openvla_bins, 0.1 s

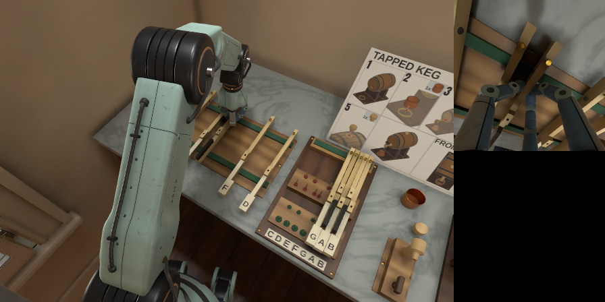R 20 -108 932, 2 56 83, 84 44 -32, 7, tips 0 -17 145, 6 6 143, -6 6 143. Base. Camera 743, -2 -55 -84

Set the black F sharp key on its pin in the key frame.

128 128 128 128 128 128 19 128 129 128 129 128 130 126 128 130 128 128 128
